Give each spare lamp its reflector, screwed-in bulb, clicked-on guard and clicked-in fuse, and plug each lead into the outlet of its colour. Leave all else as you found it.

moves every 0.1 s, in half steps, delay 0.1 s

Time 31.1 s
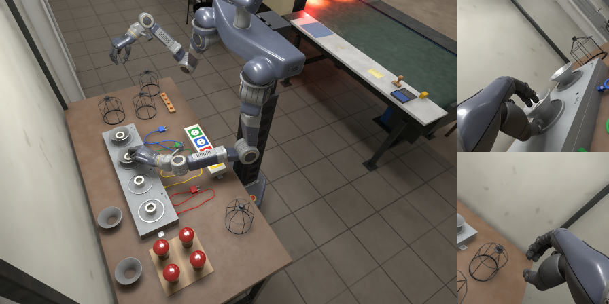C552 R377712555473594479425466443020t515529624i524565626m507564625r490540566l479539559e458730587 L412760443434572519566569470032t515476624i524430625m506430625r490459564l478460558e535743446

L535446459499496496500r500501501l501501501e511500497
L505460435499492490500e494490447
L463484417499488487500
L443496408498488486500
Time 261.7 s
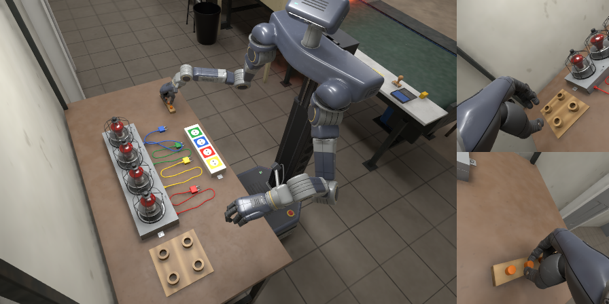C552 R431772553500600500403500522002t515533624i516557625m507544567r490540559l479539554e533734562 L519711351467594493592534520025t515473625i524434625m506433625r490460566l479461559e605727387

R503496500
R503492500m500500497l500501499
R497472494
R489442483m500501498r500501499l500501499
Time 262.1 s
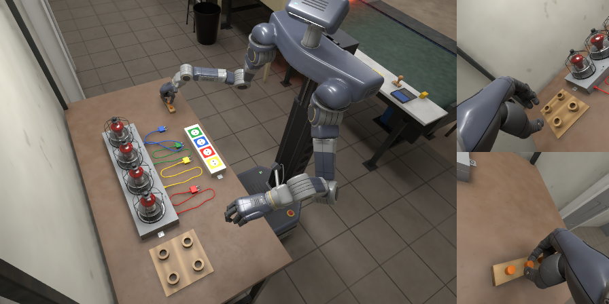C552 R431771553500600500403500522002t515533624i516557625m507544564r490541557l479540552e533734563 L519711351467594493592534520025t515473625i524434625m506433625r490460566l479461559e605727387

R474440461
R455462435e428470508
R443480419r499502499l500501499e417468496
R442484415e417470482
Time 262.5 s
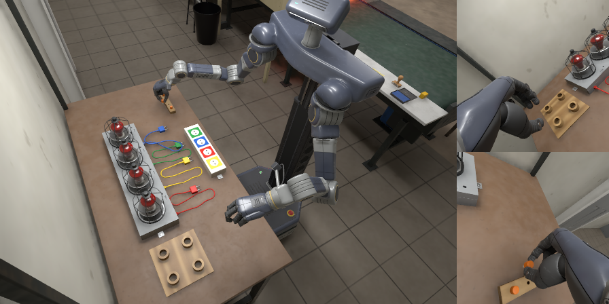C552 R423761542500600500403500522003t515533624i516557625m507545563r490542556l478541551e522730565 L519711351467594493592534520025t515473625i524434625m506433625r490460566l479461559e605727387

R443484416e419468472
R443484416e420466465
R443484416e422464458
R443484416e425460450
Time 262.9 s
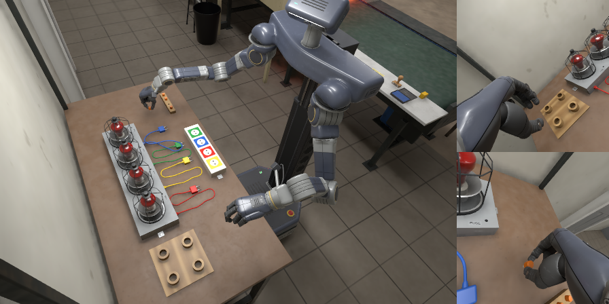C552 R410758523501600500403500522003t515533624i516557625m507545563r490543556l478542550e504722559 L519711351467594493592534520025t515473625i524434625m506433625r490460566l479461559e605727387

R443484416
R443484416
R450496426
R462520442
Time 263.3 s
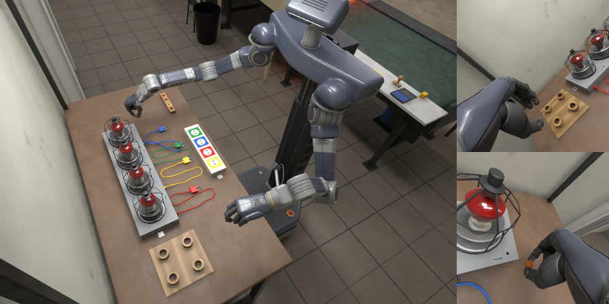C552 R398755507501600500403501522003t515533624i516557625m507545563r490543556l478542550e488713546 L519711351467594493592534520025t515473625i524434625m506433625r490460566l479461559e605727387

R477530464
R492526488
R500514503
R503506503
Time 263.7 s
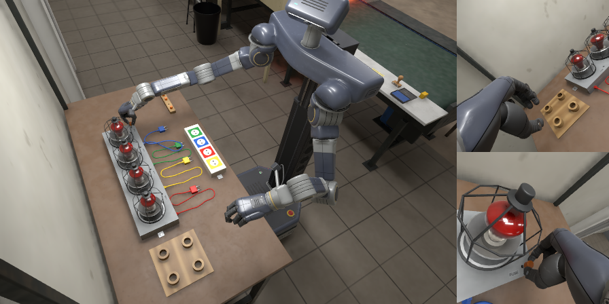C552 R392761498500600500403500522003t515533624i516557625m507545563r490543556l478542550e484710537 L519711351467594493592534520025t515473625i524434625m506433625r490460566l479461559e605727387

hold
L501500501
hold
R501498501t503514496
R499498501500500497500
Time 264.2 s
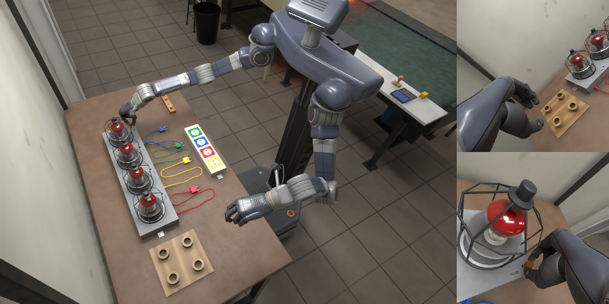C552 R392761498500600500403500522003t515533624i516557625m507545563r490543556l478542550e484710537 L519712351467594493592534520025t515473625i524434625m506433625r490460566l479461559e605727387

R499500501502500496500
R501502501
R501504501
R501506501
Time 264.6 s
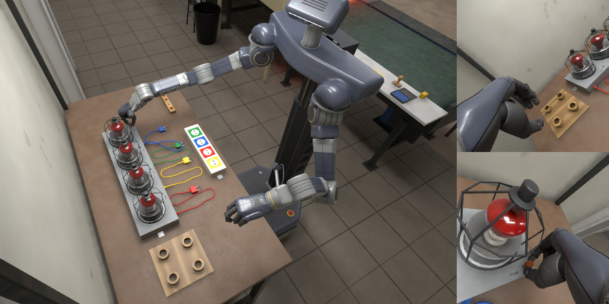C552 R392762498502600501403502522003t516533624i516557625m507545563r490543556l478542550e483709536 L519712351467594493592534520025t515473625i524434625m506433625r490460566l479461559e605727387

R501508501
R501506501
R503504500
hold
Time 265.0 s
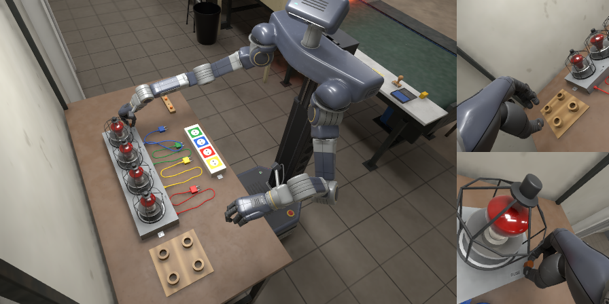C552 R391763498502600501403502522003t516533624i516557625m507545563r490543556l478542550e483710535 L519711351467594493592534520025t515473625i524434625m506433625r490460566l479461559e605727387

hold
Rt501510497i501490497
Rt500503499i500497499
Rt500499500i500501500
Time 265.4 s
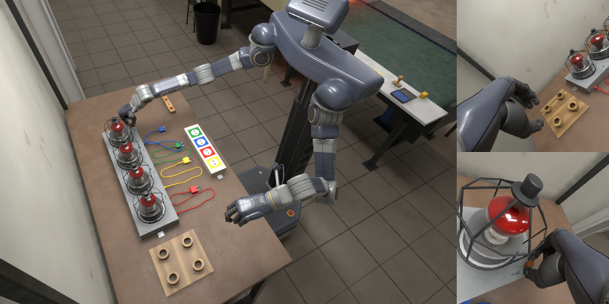C552 R391763498502600501403502522003t516533624i516558626m507545563r490543556l478542550e483710535 L519712351467594493592534520025t515473625i524434625m506433625r490460566l479461559e605727387

Rt500498500i500502500
R503502503t500497500i499503500
Rt500497500
Ri500502500
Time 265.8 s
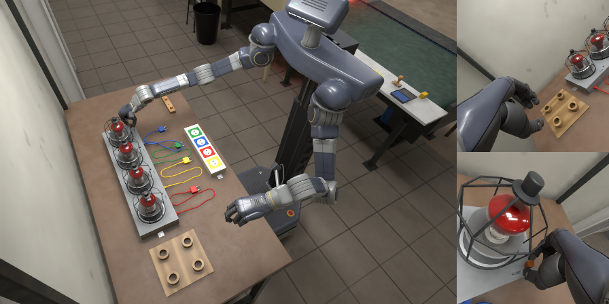C552 R392764498502600501403502522008t516530624i515561626m507545563r490543556l478542550e483710535 L519712351467594493592534520025t515473625i524434625m506433625r490460566l479461559e605727387

Rt500499500i500503500m500498503r500498504l501498504
Rm500499503r500499504l500499503
R501492501m500499507r500498507l501498505
R503484500r500499504
R506476500r500501503l500500502
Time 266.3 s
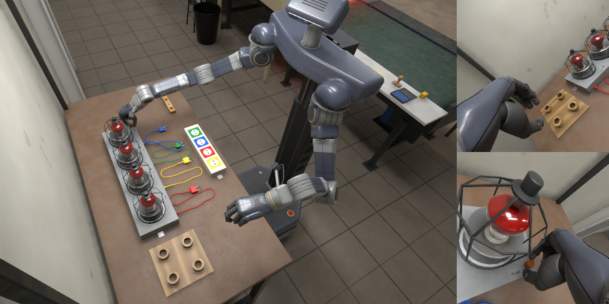C552 R392763498502600501403502522010t516529624i515564626m507544567r490541560l478540554e483710535 L519711351467594493592534520025t515473625i524434625m506433625r490460566l479461559e605727387

R508474500m500500502r500500502l500500502
R520484498m500500502r500500502l501499502e501500513
R528498495m499500502l501499503
R521514496m499500502r500500502
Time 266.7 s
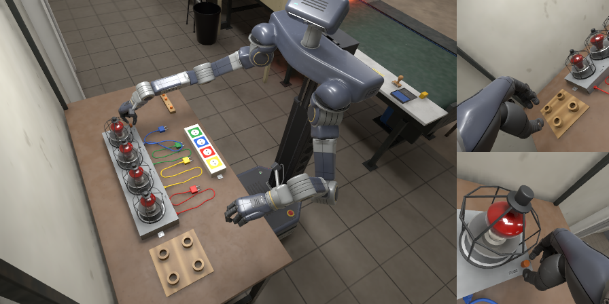C552 R394759498502600501403502522010t516529624i515564626m507543571r490541564l478539558e484710538 L519712351467594493592534520025t515473625i524434625m506433625r490460566l479461559e605727387

R511524500m500500502r500499501
R508532503r500499501
R508536506i499501500
R511542506
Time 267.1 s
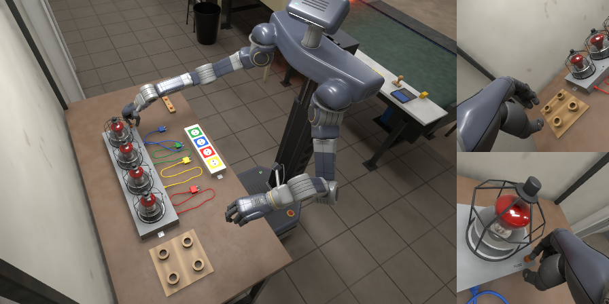C552 R396761497500600501402500522009t516529624i516563625m506543573r490540566l479538560e485712539 L519711351466594493592534520025t515473625i524434625m506433625r490460566l479461559e605727387

R511544506i499502501
R510538505i499503501
hold
hold
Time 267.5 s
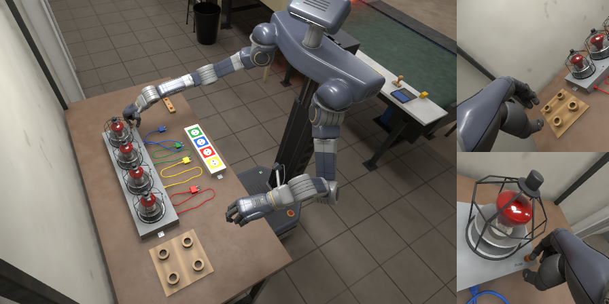C552 R396763497498600501402498522009t516529624i515562624m507543574r490540566l479539560e486713539 L520711351466594493592534520025t515473625i524434625m506433625r490460566l479461559e605727387

R508528506t500498500i499506502
R507520504i499507502
R503506503i499507502
R501490504i499507502
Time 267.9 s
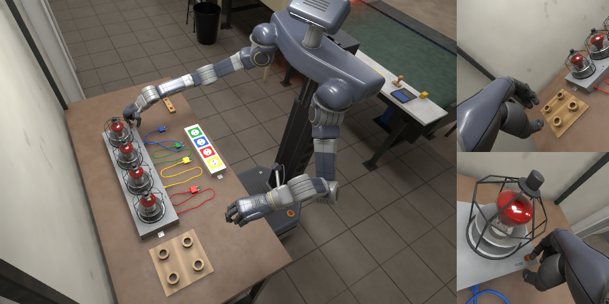C552 R396763497499600501402499522011t515527624i515564625m507543574r490540566l479539560e486713539 L519712351467594493592534520025t515473625i524434625m506433625r490460566l479461559e605727387

R506466521506496495500
R514448541513492496500i500501500
R526466569521488496500i501497499e510494546
R534496589527486497500e521504554
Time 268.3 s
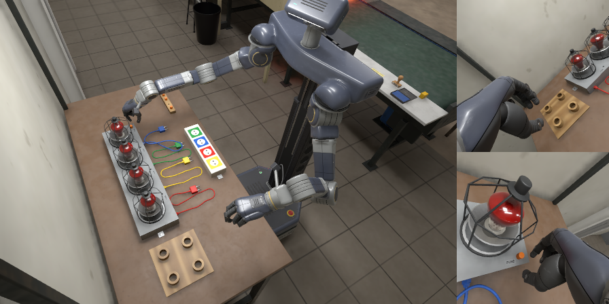C552 R398756502503600506402501520014t515527624i514570627m507543574r490540566l479539560e486712542 L519712351467594493592534520025t515473625i524434625m506433625r490460566l479461559e605727387

R537512597530484497500i500498499e531512556
R536514596531482495500
R536514596531482498500
R537514597530484499500
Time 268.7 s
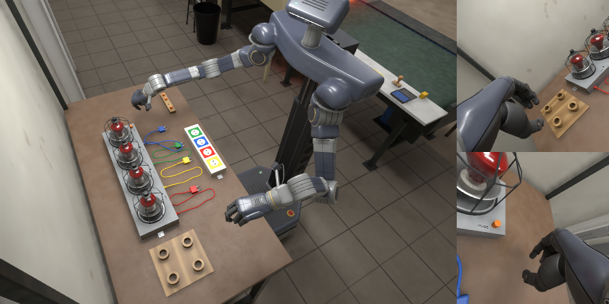C552 R404757520503597525400501509013t515527624i515567625m507543574r490540566l479539560e493714555 L519711351467594493592534520025t515473625i524434625m506433625r490460566l479461559e606727387

R538512596530484499500e549512552
R538512596531484501500e552510552
R537514597531484501500e559512548
R537516597530484502500e565510546
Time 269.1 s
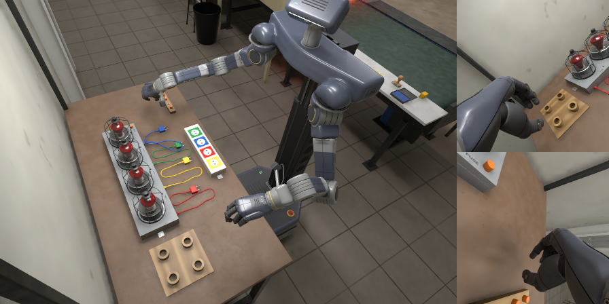C552 R413760545498587550400500495013t515527624i515566625m507543574r490540566l479539560e505718567 L519711351467594493592534520025t515473625i524434625m506433625r490460566l479461559e605727387

R537518594530484505500e570508542
R536522587530484505500
R524542557518490502500
R511558526507496502500
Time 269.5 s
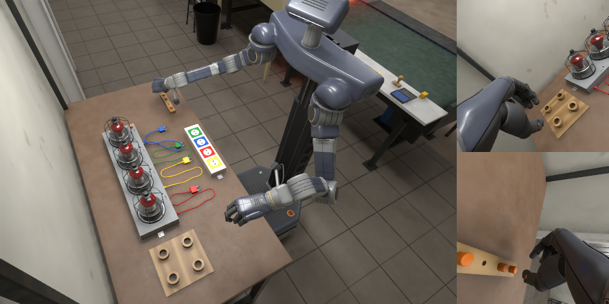C552 R420764566488573567402500482013t515527624i515566625m507543574r490540566l479539560e520720576 L519711351467594493592534520025t515473625i524434625m506433625r490460566l479461559e605727387

R504546507
R501522501
hold
R503500500
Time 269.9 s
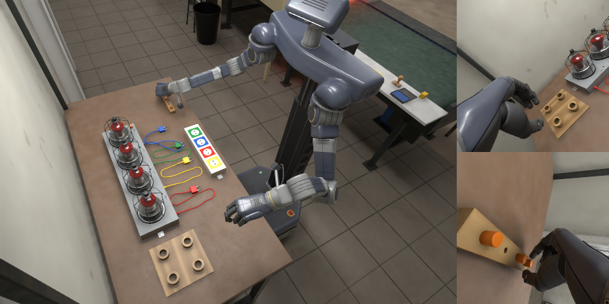C552 R421773570486571569402500481013t515527624i515566625m507543574r490540566l479539560e523723574 L519712351467594493592534520025t515473625i524434625m506433625r490460566l479461559e605727387

hold
hold
Rt500503500i500497500
Rt500504500i500496500
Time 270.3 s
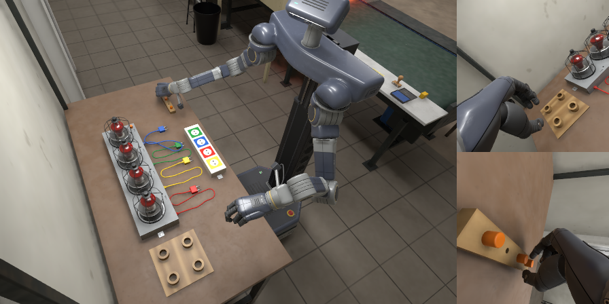C552 R422773570486571569402500481013t515527624i515566625m507543574r490540566l479539560e524723574 L519711351467594493592534520025t515473625i524434625m506433625r490460566l479461559e605727387

Ri500496500
R500498500t499503500i500496500
Rt499503500i500496500
Rt500503500i501496500
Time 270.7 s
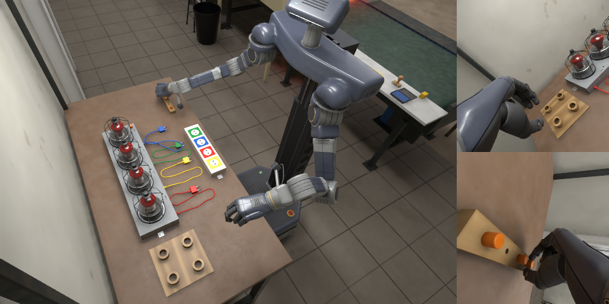C552 R421773569486571569402500481006t515531624i515561625m507543574r490540566l479539560e523723574 L519711351467594493592534520025t515473625i524434625m506433625r490460566l479461559e605727387

Rt500504500i500495500
Rt500501499i500498499
Rt501507498i501493497m500500499r500500498l500501499
Rt501512496i502488495m500500497r500500497l501500497
